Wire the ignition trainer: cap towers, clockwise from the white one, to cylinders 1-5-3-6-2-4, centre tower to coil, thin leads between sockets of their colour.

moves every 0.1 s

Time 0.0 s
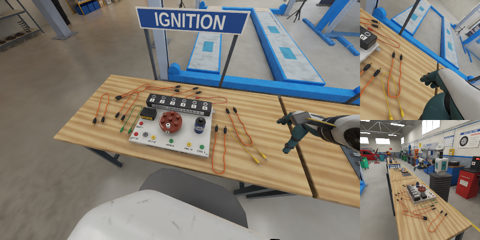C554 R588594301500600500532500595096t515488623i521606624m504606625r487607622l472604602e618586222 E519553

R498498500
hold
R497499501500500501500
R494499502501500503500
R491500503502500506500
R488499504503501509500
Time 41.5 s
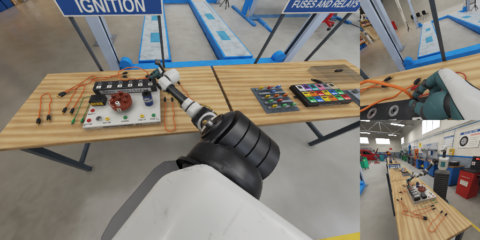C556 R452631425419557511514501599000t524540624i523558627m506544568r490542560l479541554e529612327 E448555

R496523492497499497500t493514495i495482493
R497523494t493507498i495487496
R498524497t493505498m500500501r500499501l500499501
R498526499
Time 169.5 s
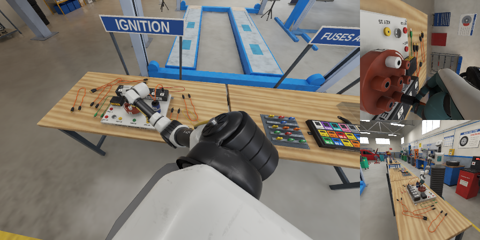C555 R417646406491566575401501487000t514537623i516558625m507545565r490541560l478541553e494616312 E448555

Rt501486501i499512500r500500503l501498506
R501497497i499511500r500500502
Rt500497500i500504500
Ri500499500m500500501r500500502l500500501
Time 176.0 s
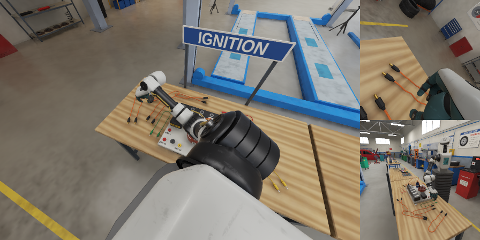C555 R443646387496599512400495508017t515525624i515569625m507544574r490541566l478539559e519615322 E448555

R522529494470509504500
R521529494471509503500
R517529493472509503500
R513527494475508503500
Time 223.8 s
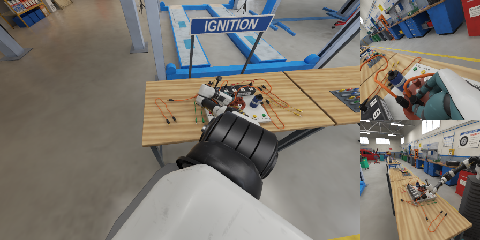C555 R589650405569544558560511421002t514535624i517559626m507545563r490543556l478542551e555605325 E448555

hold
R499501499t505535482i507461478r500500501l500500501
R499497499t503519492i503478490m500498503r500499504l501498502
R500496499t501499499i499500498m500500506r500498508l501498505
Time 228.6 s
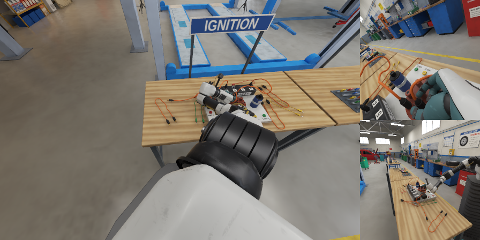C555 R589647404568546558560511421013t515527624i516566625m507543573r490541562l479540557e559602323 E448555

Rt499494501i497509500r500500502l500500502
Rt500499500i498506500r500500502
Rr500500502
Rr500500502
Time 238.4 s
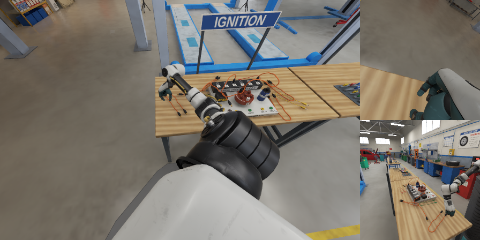C555 R476652400513598487403516519017t515524624i515569625m506544575r490540566l478539560e530604333 E448555

R459506489499525511500
R466505491499520509500
R474503492499515507500
R486500496500508504500
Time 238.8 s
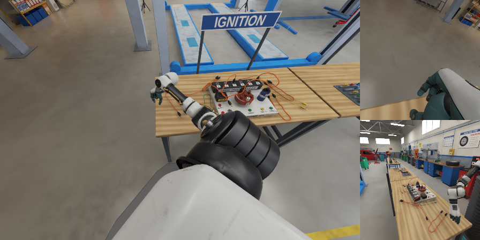C555 R457656396493598483414502551017t515524624i515569625m506544575r490540566l478539560e527611327 E448555

R496500498
hold
R500498499500500500500
B500500499
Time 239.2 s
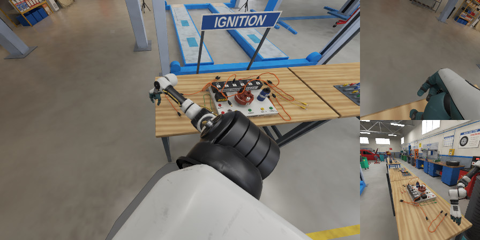C555 R456656396491598484415501553017t515524624i515569625m506544575r490540566l478539560e527612326 E448555

R500498498 B503498492
B509493480
B516488465
B521483451
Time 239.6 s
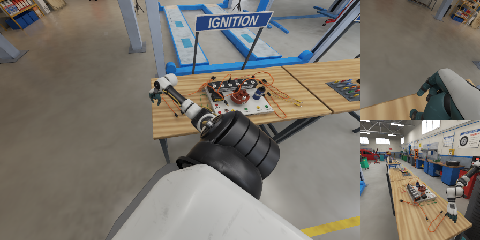C555 R456655397491598484415501553017t515524624i515569625m506544575r490540566l478539560e528612329 E448555

B525479440
B528476433
B530475428
B530474426
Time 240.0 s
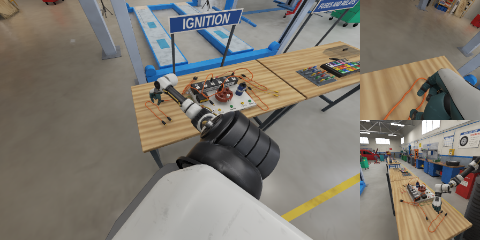C555 R457656396491598483415501553017t515524624i515569625m506544575r490540566l478539560e527612326 E448555

B529475429
B528476433
B524480443
B519484453
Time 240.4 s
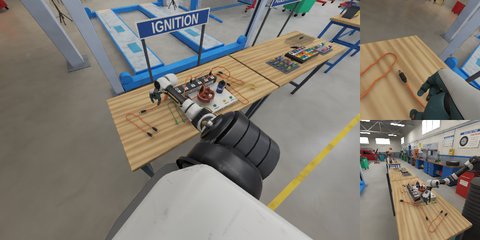C555 R456656395491598483415501553017t515524624i515569625m506544575r490540566l478539560e527612325 E448555

B514489467
B508494481
hold
hold
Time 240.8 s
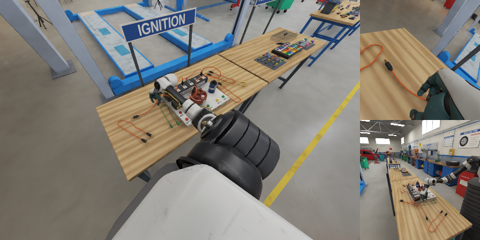C555 R456656395491598483415501553017t515524624i515569625m506544575r490540566l478539560e527612324 E448555

hold
hold
hold
hold
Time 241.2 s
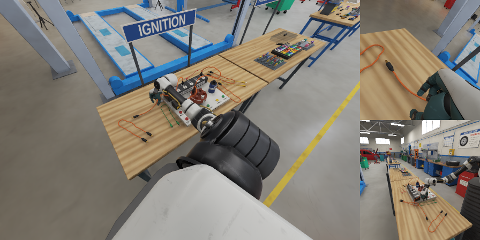C555 R456656396491598484415501553017t515524624i515569625m506544575r490540566l478539560e527612326 E448555

hold
hold
hold
hold
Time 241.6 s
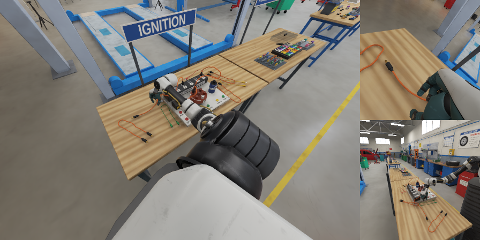C555 R456656396491598484415501553017t515524624i515569625m506544575r490540566l478539560e527612326 E448555

R491500497498504503500
R482502496495508506500
R473505494492511509500
R467506493490514511500
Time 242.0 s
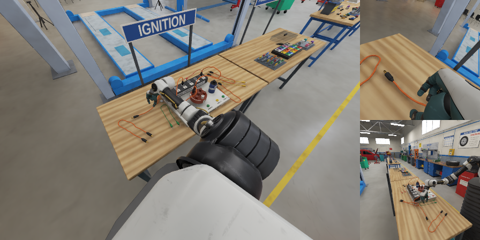C555 R447658394479595477423499563017t515524624i515569625m506544575r490540566l478539560e523613324 E448555

R461507491489517513500
R457509490488519514500
R459511490488518514500
R465513490489516513500
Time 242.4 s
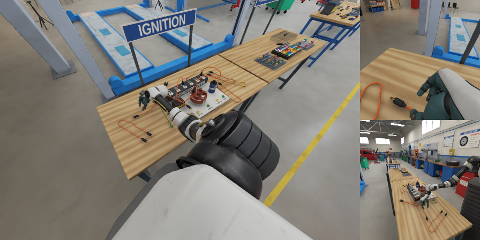C555 R429662390454583469442499582017t515524624i515569625m506544575r490540566l478539560e512616320 E448555

R478516492492513510500
R489519494495509507500
R495518495498505503500
R495513496
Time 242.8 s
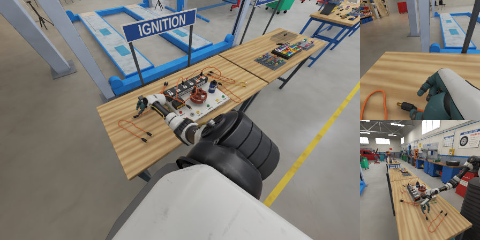C555 R423670388444577469452500588017t515524624i515569625m506544575r490540566l478539560e507618316 E448555

R497506497
R499501498500500500500
hold
hold
hold
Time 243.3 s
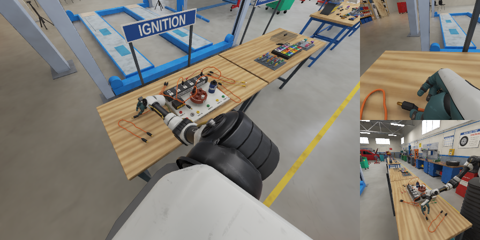C555 R423672388444577469452500588017t515524624i515569625m506544575r490540566l478539560e506618316 E448555

hold
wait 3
R497504497
R494510495
R491513493
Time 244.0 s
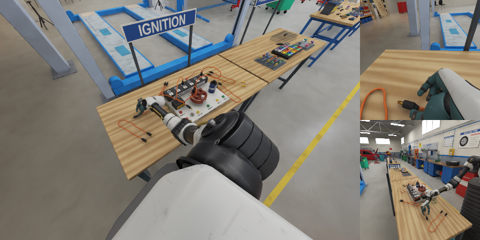C555 R421674387444577469452500588017t515524624i515569625m506544575r490540566l478539560e504617316 E448555

R491512494
R493511494
R495507496
R497505496
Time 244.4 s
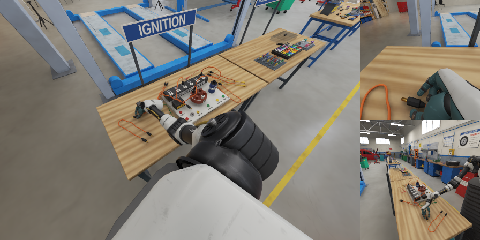C555 R419680386444577469452500588017t515524624i515569625m506544575r490540566l478539560e500616316 E448555

R497503497
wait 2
Rt500501500
hold
Rt500504500i500495500
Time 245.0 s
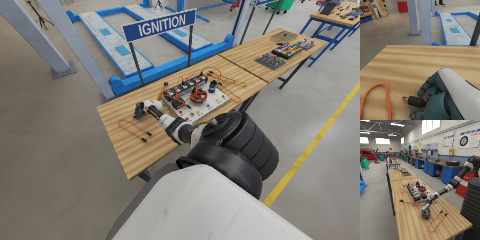C555 R418681385444577469452500588017t515525624i515569625m506544575r490540566l478539560e498615316 E448555

R500499498
Rt500504500i501494500
R500499498t500504500i501494500
Ri500494500
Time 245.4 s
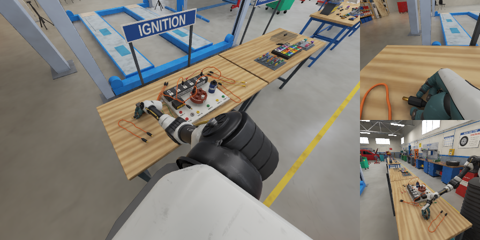C555 R418681385444577469452500588011t516528624i516564626m506544574r490540566l478539560e498615316 E448555

Rt499504500i500494500
Rt499504500i500494500
Rt499504500i500498499
Rt500508497i501489496m501500499r500500499l501500499
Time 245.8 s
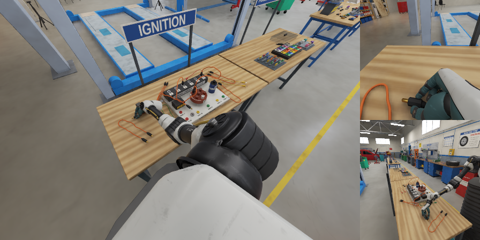C555 R417681385443577469452500588006t516531625i516560626m506544575r490540566l478539560e498615316 E448555

Rt501518493i503480491m501500497r500500497l501500497
Rt502526489i505473487
Rt502523492i505477490m500500497r500500497
Rt502525490i505475488m500500497r500500497l501501497
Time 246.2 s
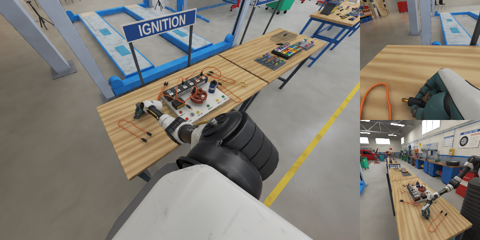C555 R418681385444577469452500588004t516532624i516558625m507544571r490540563l479539557e498615316 E448555

Rm500500497
Rt501522492i504478491m500500497r500500497
Rt502524491i505476489m500500497r500500497l500500498
Rt501516494i503483493m500500497l500500498
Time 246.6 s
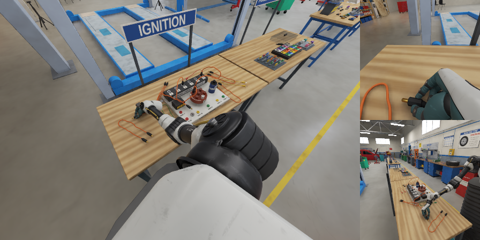C555 R418681385444577469452500588004t516532624i516558625m507544568r490540559l479540554e498615316 E448555

Rt500510497i501488496m500500497r500501497l500500498
Rm500500497l500501498
Rt500511497m500500497
Rr499501499
Rm500501498l500501499
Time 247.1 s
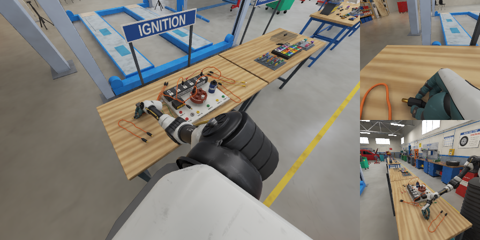C555 R417681385444577469452500588005t516531624i516558625m507545563r490542557l478541551e498615316 E448555

Rr500501499
R500498498t500514496i502486495r500502499
R497493497t501517494i503483493
R494488495t501518494
R488483493i503482493
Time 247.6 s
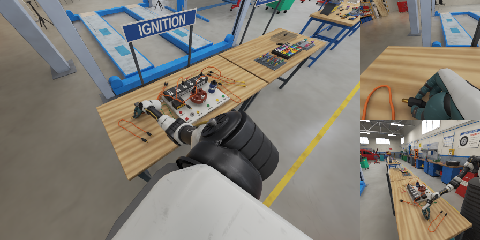C555 R416678384444577469452500588005t515532624i516558625m507545563r490543556l478541551e498616315 E448555

R483481491
R477479489
R473479487
R470480486
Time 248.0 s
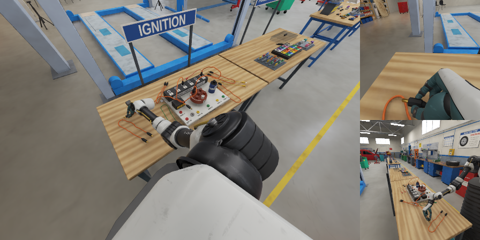C555 R407671380444577469452500588005t515532624i516558625m507545563r490543556l478541551e494617311 E448555

R470481485
R470481486
R470480487
R471480486
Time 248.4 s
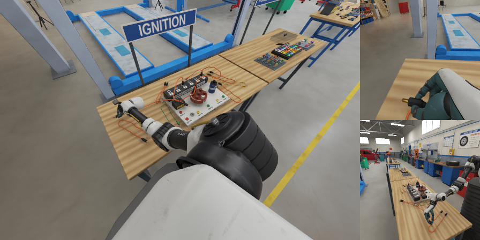C555 R393663374444577469452500588005t515532624i516558625m507545563r490543556l478541551e485614308 E448555

R471480486
R471479486
R471477486
R472477487
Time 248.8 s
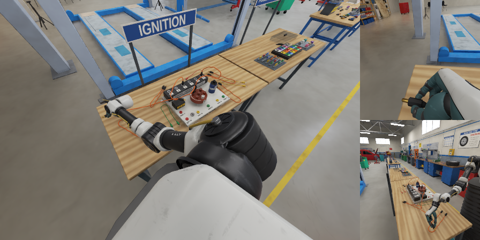C555 R381655369444577469452500588005t515532624i516558625m507545563r490543556l478541551e477610305 E448555

R472477487
R473478487
R475479488
R479482490t502519494
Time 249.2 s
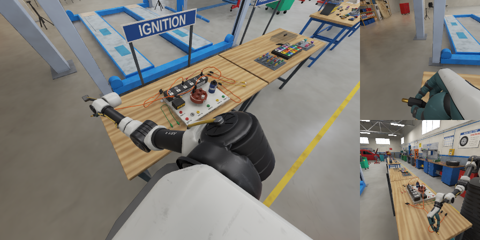C555 R369646364444577469452500588005t515532624i516558625m507545563r490543556l478541551e469603303 E448555

R483485491
R491491495
hold
hold
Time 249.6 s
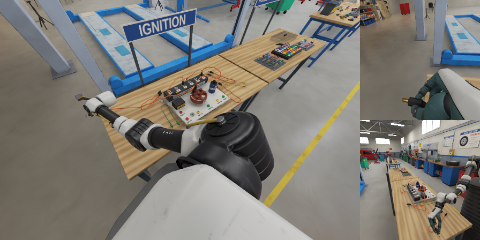C555 R366644363444577469452500588005t515532624i516558625m507545563r490543556l478541551e465600303 E448555

R500498498
hold
hold
hold
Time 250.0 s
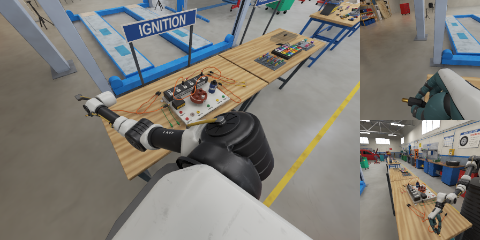C555 R366644363444577469452500588005t515532624i516558625m507545563r490543556l478541551e465600303 E448555

hold
hold
hold
hold
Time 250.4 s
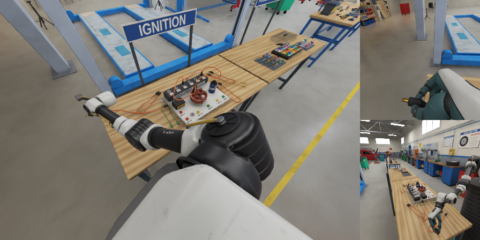C555 R366644363444577469452500588005t515532624i516558625m507545563r490543556l478541551e465600303 E448555

hold
hold
R501496499
R500489499
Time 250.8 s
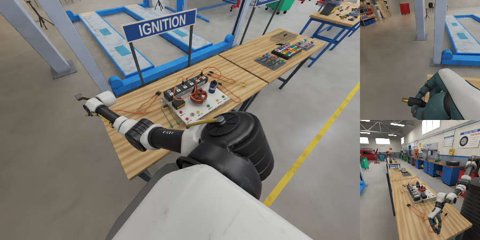C555 R366643363444577469452500588005t515532624i516558625m507545563r490543556l478541551e465600303 E448555

R498480500
R496470500
R496464501
R496459501
